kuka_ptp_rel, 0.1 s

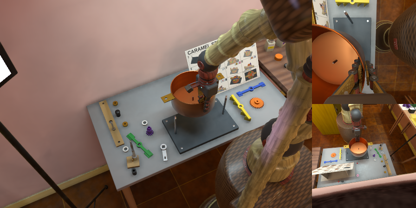R joints 0 -10 35 122 1 33 100, 379 4 1043, -2 1 -100, -98 18 2, 6. Torso joints 313. Camera -149 565 2067, 52 -31 -79, -59 -81 -7

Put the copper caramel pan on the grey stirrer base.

PTP_REL {A1 0.60, A2 0.70, A3 1.83, A4 0.68, A5 0.27, A6 -3.24, A7 -0.42}
GRIP(0.0)
